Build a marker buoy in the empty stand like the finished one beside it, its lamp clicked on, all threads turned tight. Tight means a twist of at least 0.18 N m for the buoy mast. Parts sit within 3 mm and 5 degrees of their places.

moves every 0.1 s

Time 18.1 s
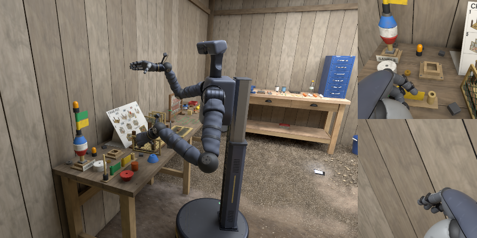C517 R432521612447531421417461540096t515488623i521606624m504606625r487607622l472604602e504576689 L451624543500577564600500500049t515499627i515412625m506457574r490460566l479461560e536613462

L507462514499502500500i500505500
L512460522499502500500t500498498i500505500
L517463532499503500500t500493499
L521470540499503500500t500499500i500504500
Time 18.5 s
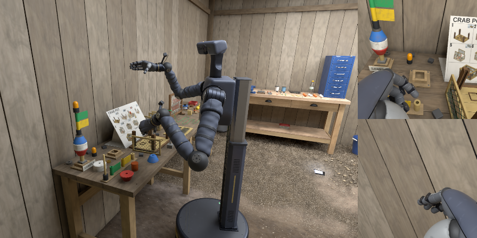C517 R432521612447531421417461540096t515488623i521606624m504606625r487607622l472604602e504576689 L457608554502578563600500497040t515493624i515418625m506457574r490460566l479461560e525613466

L524479545499504500500t500483500i501519498m500500498r500500498l500500498
L525486547499504500500t500496500i500501500m500499500r499500500l500500499
L526492549499504500500i500496500r500500501
L527496549499505500500t500501500i499492501m500500501r500500501l500500501
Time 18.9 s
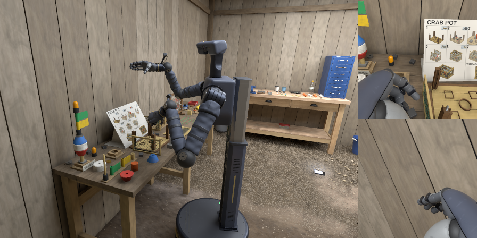C517 R432521612447531421417461540096t515488623i521606624m504606625r487607622l472604602e504576689 L467603574505579562600500491033t515487625i515421625m506456574r490460566l479461559e512619483

L527501549499505500500t500502500i500496500
L526505549499505500500
L526511548499504500500
L525516546499504500500i500499500
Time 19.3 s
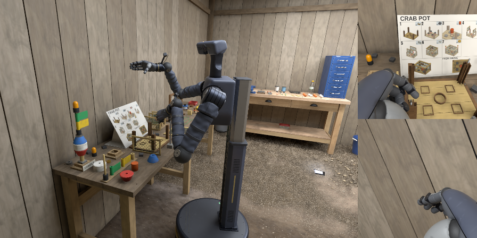C517 R432521612447531421417461540096t515488623i521606624m504606625r487607622l472604602e504576689 L478606595509580560599500485035t515488625i515419625m506457574r490460566l478461560e508623502

L522526541499504500500e510509522
L518536533500504500500
L511544520500503500500
L505548509500503500500
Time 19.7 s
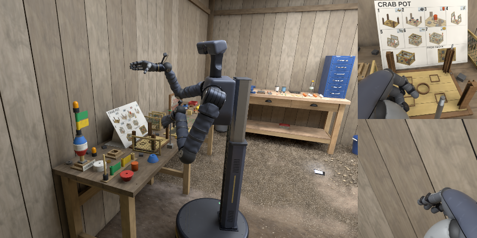C517 R432521612447531421417461540096t515488623i521606624m504606625r487607622l472604602e504576689 L485622607512580558598500480035t515488625i515419625m506457574r490460566l478461560e514627507

L502547502e517504480
L500543500499502500500
L500537501
L500531503500501500500
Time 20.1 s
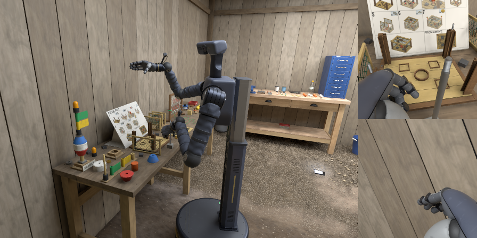C517 R432521612447531421417461540096t515488623i521606624m504606625r487607622l472604602e503576689 L485640608514581557597500477035t515488625i515419625m506457574r490460566l478461560e521629501

L501525503
L501519503
L501511503
hold
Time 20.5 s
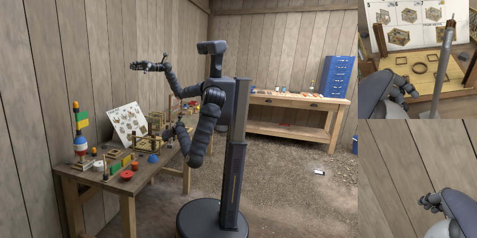C517 R432521612447531421417461540096t515488623i521606624m504606625r487607622l472604602e503576689 L485646610514581557597500477035t515488625i515419625m506457574r490460566l478461560e524630500

hold
hold
L501508503
L502517506
L503522508e505501503
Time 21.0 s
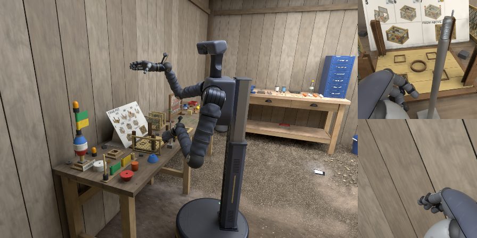C517 R432521612447531421417461540096t515488623i521606624m504606625r487607622l472604602e503576689 L486650611514581557597500477035t515488625i515419625m506457574r490460566l478461560e525630501

L503522508e504501504
L502519507500500501500
L502515506
L501510504
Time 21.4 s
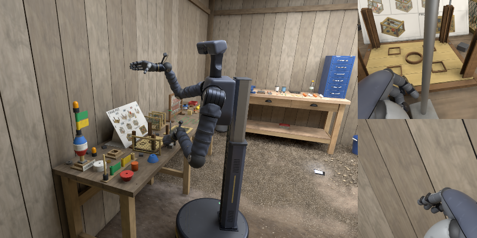C517 R432521612447531421417461540096t515488623i521606624m504606625r487607622l472604602e504576689 L487658614514581557597500476035t515488625i515419625m506457574r490460566l478461560e527631503

L501507502
L501504501
hold
hold
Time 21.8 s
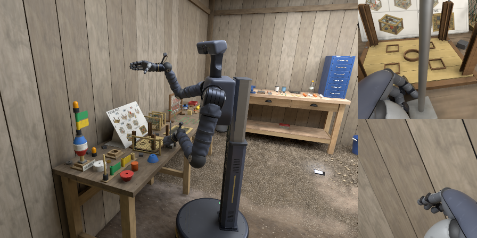C517 R432521612447531421417461540096t515488623i521606624m504606625r487607622l472604602e504576689 L487660615513581557597500476035t515488625i515419625m506457574r490460566l478461560e528631504

hold
Lt500495500i500505500
L500499500
Li500505500
Lt500496500i500505500
Lt500496500i500505500
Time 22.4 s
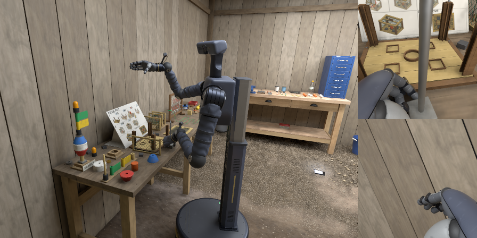C517 R432521612447531421417461540096t515488623i521606624m504606625r487607622l472604602e504576689 L487660615513581557597500477027t515483625i515424625m506457574r490460566l478461560e528631504

Lt500496500i500505500
Lt500495500i500505500
Lt500495500i499500500
Lt500495499i500506499
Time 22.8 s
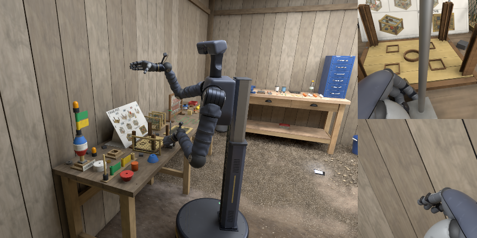C517 R432521612447531421417461540096t515488623i521606624m504606625r487607622l472604602e504576689 L487660615513581557597500476022t515479625i515427626m506457574r490460566l478461560e528631504

L500499500t501483496i502517496m500500498r500500497l500500498
L500494500t502473492i504529491m500500497l501500497
L500486500t503469490i505531489m500500497r500500497
L500476500500498500500t503469489i505532488m500500497r500500497l501499497
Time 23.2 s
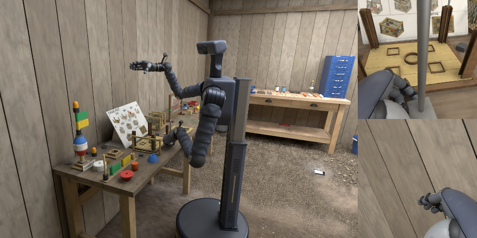C517 R432521612447531421417461540096t515488623i521606624m504606625r487607622l472604602e504576689 L487656615513581557597500477019t515477624i518429626m506457571r490460563l479461557e527631504

L501469500500497500500m500500497r500500497e496500506
L501462500500495500500m500500497r500500497l501500498e496501510
L500456499500493500500t510471490i492532487m500500497r500500497l500500498e497501516
L500449499500492500500t514472491i489532487m500500497l500500498e497501523
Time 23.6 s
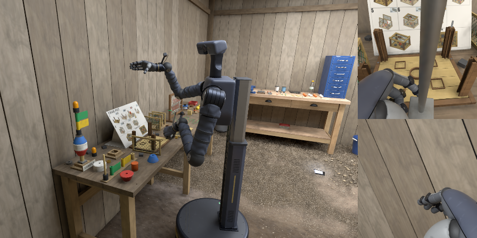C517 R432521612447531421417461540096t515488623i521606624m504606625r487607622l472604602e504576689 L487639614508581558599500485018t509476623i519429626m506457567r490460560l479460554e526631508

L498446499500491500500t517471491i494532487m500500497r500499497l500500498e494500529
L487449495500489500500t510468489i505530489m500500497l500499498e489498531
L475456490500487499500e485495528
L462466485500485500500t498468489m500499498r499499499e482493521
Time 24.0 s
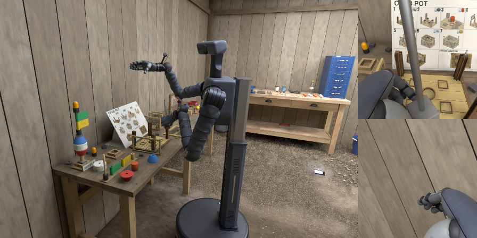C517 R432521612447531421417461540096t515488623i521606624m504606625r487607622l472604602e504576689 L479619611499581559600500503019t523478624i514430625m506457564r490459557l479459552e522630520

L455476482500484500500e482492514
L452486481500483500500t496468489r500499499l500499499e483493510
L451491481500482500500e482492507
L451495481500481500500e474489499
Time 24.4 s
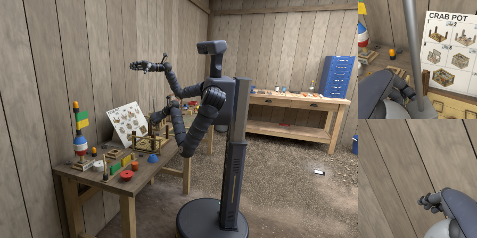C517 R432521612447531421417461540096t515488623i521606624m504606625r487607622l472604602e504576689 L458613603484581557596499528020t519478624i514429625m506456563r490458556l478458551e514627525

L451497481500481501500i506531489m500499499r500499499e474488498
L452499481500481501500e481490503
L454500481500481500500e479488503
L454499481500480500500e474484501
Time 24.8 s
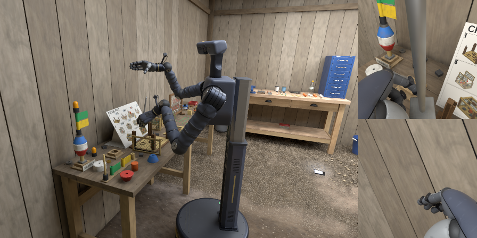C517 R432521612447531421417461540096t515488623i521606624m504606625r487607622l472604602e504576689 L437613594469581550585500553018t511476624i527430626m506455562r490457556l478458551e504622525

L452499481500480500500t509470490i494532487e476484504
L450501481500481500500e476482504
L450503481499482500500t514470490e474480502
L450505481499483501500t507468489i505530489e476479502
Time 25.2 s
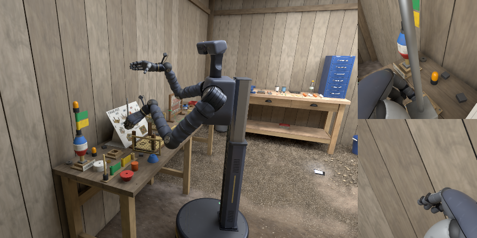C517 R432521612447531421417461540096t515488623i521606624m504606625r487607622l472604602e504576689 L415614586457581539567500575021t521478624i514430625m506455562r490457556l478458551e493614526

L451510481500484501500e477478500
L454518483500486501500t498468489e482481502
L460528485500488500500e485484503
L474537490500489500500e491490503
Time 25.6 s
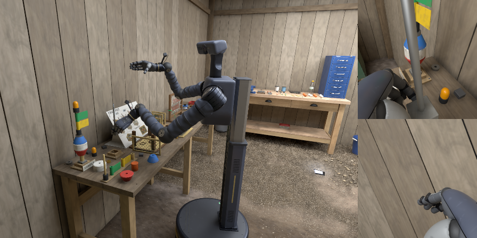C517 R432521612447531421417461540096t515488623i521606624m504606625r487607622l472604602e504576689 L396623578449581529550500587020t520478624i514430625m506455562r490457556l478458551e485606527

L488543495500491500500e496496504
L497543500500493500500t498468489e498497503
L501538501500494500500e497496503
L501531501500495500500e497495503
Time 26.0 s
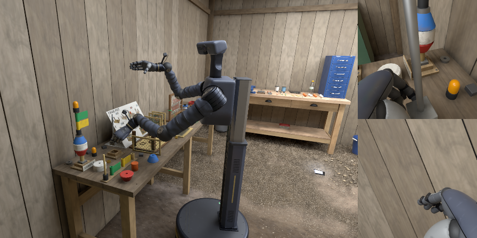C517 R432521612447531421417461540096t515488623i521606624m504606625r487607622l472604602e503576689 L394641577446581523540500592020t518478624i514430625m506455562r490457556l478458551e483604528

L501526501500497500500e497495504
L501521500500498500500e499496503
L501515500e499498503
L501507500e500499501
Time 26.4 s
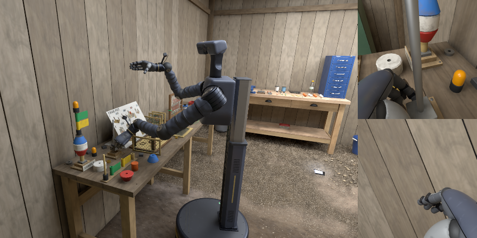C517 R432521612447531421417461540096t515488623i521606624m504606625r487607622l472604602e504576689 L395649577446581522538500593020t517478624i514429625m506455562r490457556l478458551e483603530

Lt500469490i506531489
hold
hold
L500502500498502499500
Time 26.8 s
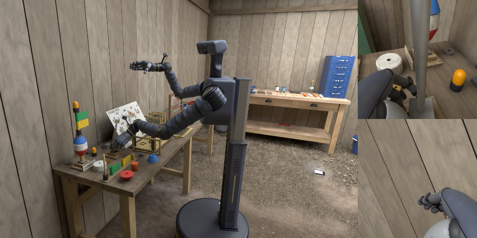C517 R432521612447531421417461540096t515488623i521606624m504606625r487607622l472604602e504576689 L395649577446581522538500592019t509476624i525430626m506455562r490457556l478458551e483602530

L499505500496504498500t509470490i495531487e496496500
L499505500496504498500t512470490e494494499
L500503499498502498500t514470490i493531487e495495499
L500501500499501499500t515469490i488530487
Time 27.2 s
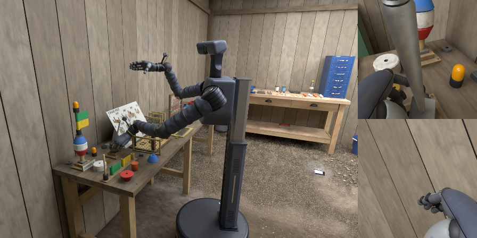C517 R432521612447531421417461540096t515488623i521606624m504606625r487607622l472604602e504576689 L394652577449584520542503591018t509476624i529432625m506455562r490457556l478458551e481601530

L500499500t517469489i489531486
Lt516468489i494532486
Li498531488
L501500499501497499500t503467489i503529489
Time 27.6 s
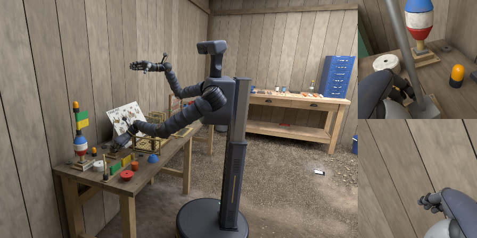C517 R432521612447531421417461540096t515488623i521606624m504606625r487607622l472604602e504576689 L394651577449584520542504591020t526478624i516431625m506455562r490457556l478458551e481600530

L501501499508484495500t498467489e494486516
L502502501514473492500t496468489i503529489e490474529
L502501502510479495500t496468489i500531488
L502502501503491498500e497490511
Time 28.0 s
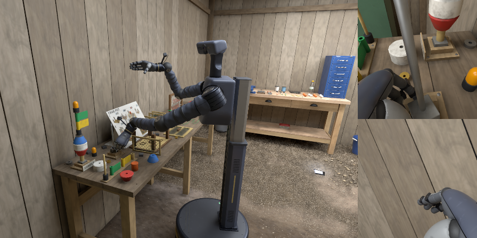C517 R432521612447531421417461540096t515488623i521606624m504606625r487607622l472604602e504576689 L395653578450585518515489598020t523478624i518430626m506455562r490457556l478458551e478594538

L501504499
L501506498e498497501
L501506499e498497500
L500507499e500498502
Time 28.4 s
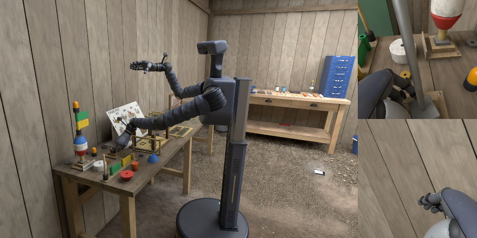C517 R433521612447531421417461540096t515488623i521606624m504606625r487607622l472604602e504576689 L395653578449585517515489598021t522478624i520430626m506455562r490457556l478458551e477592539

Le501500501
hold
hold
hold
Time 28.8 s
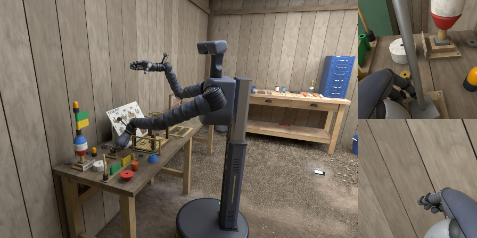C517 R433521612447531421417461540096t515488623i521606624m504606625r487607622l472604602e504576689 L395654578449584518515488598021t522478624i520430626m506455562r490457556l478458551e477591539

L500502498t498468490
L500498498
L500494499e496494495
L500491499e495492495
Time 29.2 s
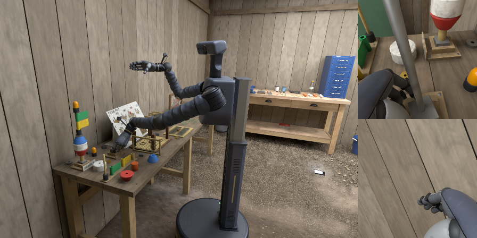C517 R432521612447531421417461540096t515488623i521606624m504606625r487607622l472604602e503576689 L395652577450585517515489598021t519478625i519430626m506455562r490457556l478458551e476591538

L501492499e496495496
L501496500
Lt504467489
hold
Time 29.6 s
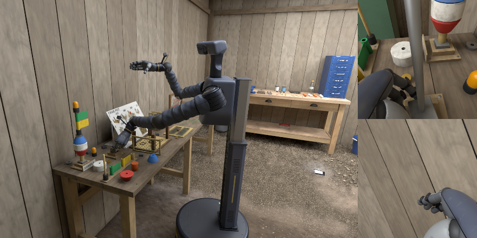C517 R432521612447531421417461540096t515488623i521606624m504606625r487607622l472604602e503576689 L395651577450585517515489598021t517478625i520430626m506455562r490457556l478458551e475589537

hold
hold
hold
L501499501t505467489
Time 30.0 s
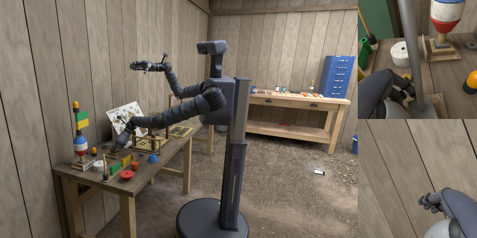C517 R432521612447531421417461540096t515488623i521606624m504606625r487607622l472604602e503576689 L395651577450585517515489598021t517478625i520430626m506455562r490457556l478458551e475589537

hold
hold
hold
L500500499498506500500
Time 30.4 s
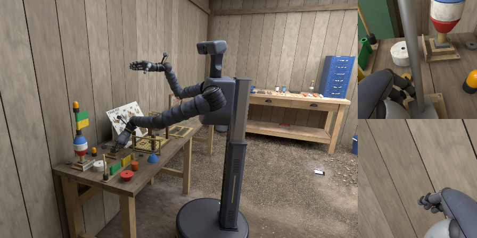C517 R432521612447531421417461540096t515488623i521606624m504606625r487607622l472604602e503576689 L395651578450585517516489598021t518478625i520430626m506455562r490457556l478458551e475589537

L500501499495511501500
L499502499493512501500
L499502500494511501500
L500501500497507500500t505467489
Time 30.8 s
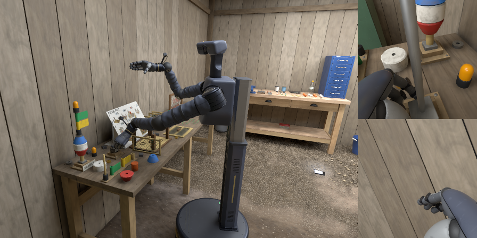C517 R432521612447531421417461540096t515488623i521606624m504606625r487607622l472604602e503576689 L395652577453586518532497595021t518479625i520430626m506455562r490457556l478458551e475590533

hold
hold
L500499499500501500500
L500500498499501500500
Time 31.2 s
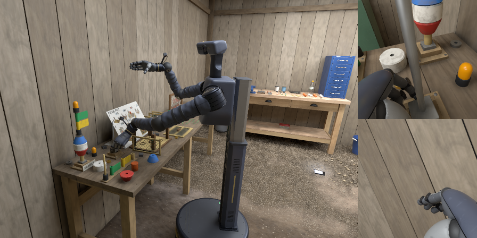C517 R432521612447531421417461540096t515488623i521606624m504606625r487607622l472604602e503576689 L395652577453586519534498594021t520479625i520430626m506455562r490457556l478458551e475591532

L500501498
L500502500
L500504500
L501505500
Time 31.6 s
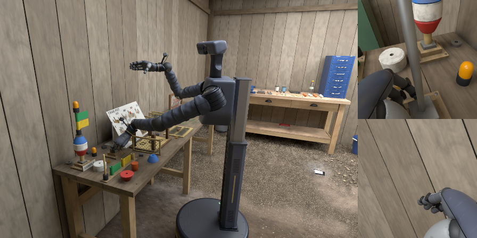C517 R432521612447531421417461540096t515488623i521606624m504606625r487607622l472604602e503576689 L395653577453587518534498594021t520479625i520430626m506455562r490457556l478458551e475591532

L501505500
L500504501
L499504501
L499503501
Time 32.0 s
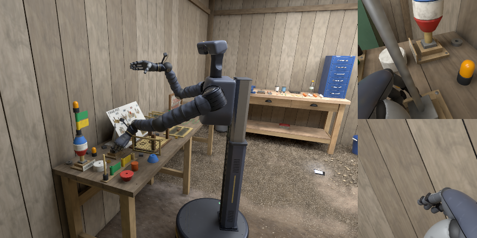C517 R433521611447531421417461540096t515488623i521606624m504606625r487607622l472604602e503576689 L395655577453586519534498594021t520478625i520430626m506455562r490457556l478458551e476592533

hold
hold
hold
Ri499500500m500493500r500499500
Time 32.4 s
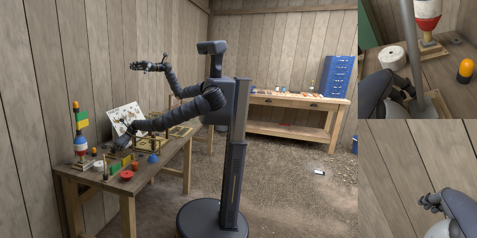C517 R432521612447531421417461540096t515488623i521606624m504606625r487607622l472604602e503576689 L395655577453586518534498594021t520478625i520430626m506455562r490457556l478458551e476592533

Ri497500500m500467494r500480501l501492504
Ri495500500m501444473r501448487l503463506
Ri495500500m502448456r502437457l507439486
Rm501470460r502456447l507444457
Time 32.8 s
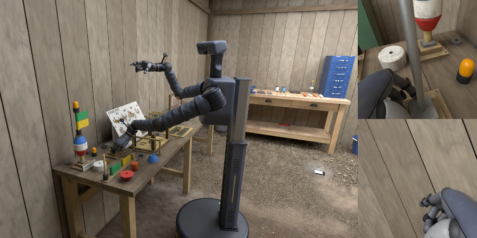C517 R432521612447531421417461540073t515488623i516605624m505548592r489546596l475553601e503576689 L395655577453587518534498594021t520478625i520430626m506455562r490457556l478458551e476592533

Rr502484459l505472452
Rm501498492r501498486l501496470
Rm501500494r500500498l500501493
Rr500500498l500500498
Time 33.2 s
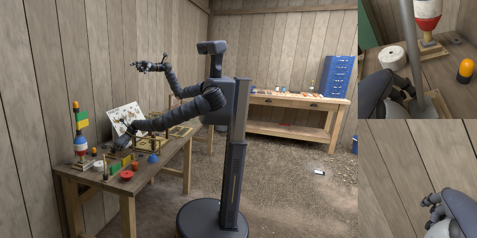C517 R432521612447531421417461540072t515488623i515605624m506544576r490540570l479539562e503576689 L395655577453587518534498594021t520478625i520430626m506455562r490457556l478458551e476592533

Rm500500497r500501496l500500498 Lt503473492i500527490
Rl500500498 Lt501490498i499510498
Lt500501500i500499500
Lt500502500i501498500
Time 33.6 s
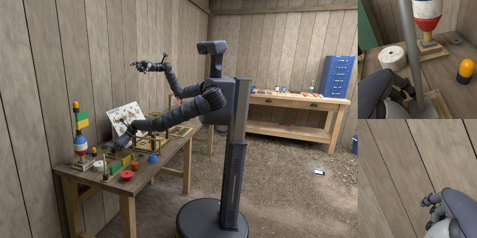C517 R432521612447531421417461540072t515488623i515605624m506544574r490540566l479539560e503576689 L395655577453586518534498594023t519480625i519429626m506455562r490457556l478458551e476592533

Lt500503500i501497500
Lt500503500i501496500
Lt498508500i499491500m500501505r500502503l500501501
L504494498t497506500i497492500m500502507r500502506l501502505
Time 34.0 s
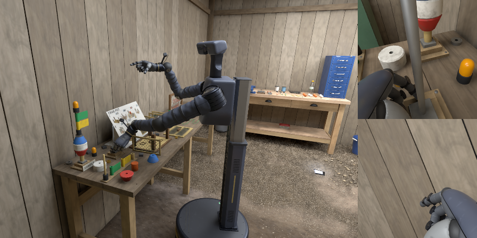C517 R432521612447531421417461540072t515488623i515605624m506544574r490540566l479539560e503576689 L395655577453587518534498594032t519486625i519422626m506455565r490459557l478459551e476592533

L510486496t497503500i498496500m500501508r500501505l500502504
L514478494i497499500m500501507r500501503
L517474491t498499500m500500505r500500502l501502503e494494470
L521474482500502501500r500500502e494494460
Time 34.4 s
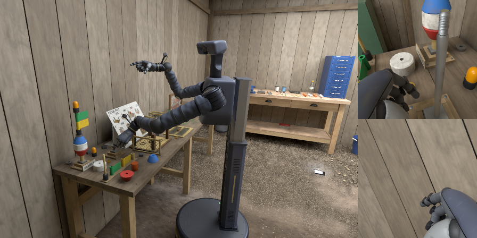C517 R432521612448531421417461540072t515488623i515605624m506544574r490540566l479539560e504576689 L402645574453586519534498594034t516487625i516419626m506457573r490460562l479461556e474591523

L523477473501504502500r500500502
L524483462501505502500m500500501r500500502l500500502
L523487455502507503500r500500502
L522490452502509504500r500500502e514494432
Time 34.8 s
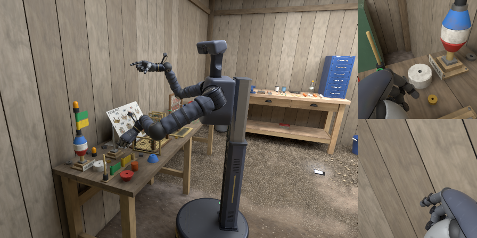C517 R432521612448531421417461540072t515488623i515605624m506544574r490540566l479539560e504576689 L412638558451584525542498591033t515487625i516419626m506457574r490460564l479462559e475590499

L522491451502510504500r500500502l500499501e519490432
L522493451502511505500e525488434
L521494452502511505500e530487438
L519494456502509504500e532486446
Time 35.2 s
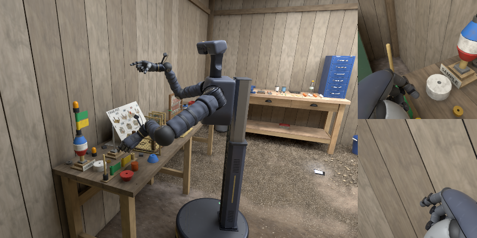C517 R432521612448531421417461540072t515488623i515605624m506544574r490540566l479539560e504576689 L421635537450579534556499583033t515487625i516419626m506457574r490460566l479461559e486585471

L517495460502508503500e532484454
L515496465501506502500e529484463
L513496469501504502500e526485470
L510497474501503501500
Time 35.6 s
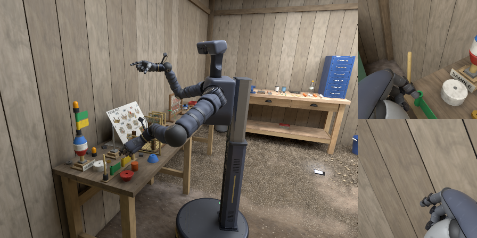C517 R432521612447531421417461540072t515488623i515605624m506544574r490540566l479539560e504576689 L427633523450577540562500578033t515487625i516419626m506457574r490460566l479461559e499579455

L508497478500502501500
L505498487
hold
hold
